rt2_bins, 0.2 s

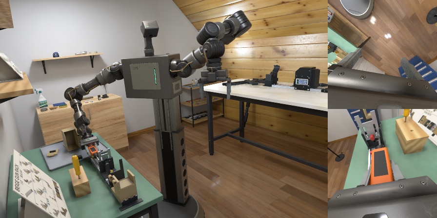R 458 -226 926, 45 76 -47, 86 -51 0, 42. L 353 512 1282, 0 0 -100, 0 100 0, 110. Base. Camera 1352 801 1527, -84 -47 -27, -47 88 -9

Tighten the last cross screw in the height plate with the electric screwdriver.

0 129 128 128 128 128 128 177 128 128 128 128 128 128 0 128 128 128
